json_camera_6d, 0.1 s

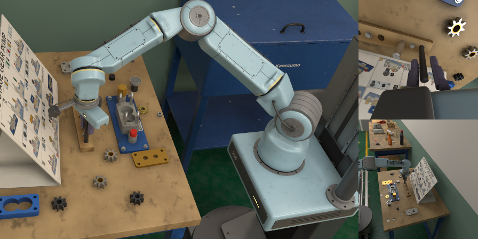R -270 14 1341, -18 70 69, 69 59 -42, 22. Camera 1071, 17 -70 -69
{"arm": {"position": [-0.270, 0.014, 1.341], "rotation": [0.704, -0.404, 0.585, 0.688, 0.592, -0.420], "gripper": 0.022}}

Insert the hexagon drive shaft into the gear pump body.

{"arm": {"position": [-0.269, 0.020, 1.346], "rotation": [0.703, -0.403, 0.586, 0.689, 0.592, -0.419], "gripper": 0.022}}
